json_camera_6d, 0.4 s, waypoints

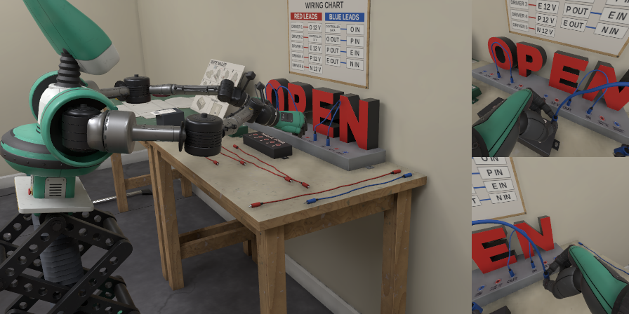R 214 -91 1671, 34 41 85, 94 -13 -31, 0, tips 14 36 124, 16 58 126, 7 44 65, -10 43 57, -22 41 52. L 151 -130 1797, 68 73 -8, -43 31 -85, 0, tips 14 -36 124, 16 -58 125, 6 -45 63, -10 -42 57, -22 -41 52. Base. Camera 578, -6 -95 -31
{"right": {"position": [0.214, -0.091, 1.671], "rotation": [0.021, -0.903, 0.429, 0.942, -0.126, -0.311], "gripper": 0.000, "thumb": [0.014, 0.036, 0.124], "index": [0.016, 0.058, 0.126], "middle": [0.007, 0.044, 0.065], "ring": [-0.010, 0.043, 0.057], "little": [-0.022, 0.041, 0.052]}, "left": {"position": [0.151, -0.130, 1.797], "rotation": [0.599, -0.607, -0.522, -0.429, 0.308, -0.849], "gripper": 0.000, "thumb": [0.014, -0.036, 0.124], "index": [0.016, -0.058, 0.125], "middle": [0.006, -0.045, 0.063], "ring": [-0.010, -0.042, 0.057], "little": [-0.022, -0.041, 0.052]}, "base": [0.000, 0.000, 0.000]}

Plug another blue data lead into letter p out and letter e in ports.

{"right": {"position": [0.214, -0.091, 1.676], "rotation": [0.021, -0.901, 0.434, 0.942, -0.127, -0.311], "gripper": 0.000, "thumb": [0.015, 0.043, 0.122], "index": [0.016, 0.052, 0.124], "middle": [0.007, 0.044, 0.065], "ring": [-0.010, 0.043, 0.057], "little": [-0.022, 0.041, 0.052]}, "left": {"position": [0.151, -0.129, 1.803], "rotation": [0.599, -0.610, -0.519, -0.429, 0.303, -0.851], "gripper": 0.000, "thumb": [0.015, -0.042, 0.123], "index": [0.017, -0.052, 0.123], "middle": [0.006, -0.045, 0.064], "ring": [-0.010, -0.043, 0.056], "little": [-0.022, -0.041, 0.052]}, "base": [0.044, 0.068, 0.010]}
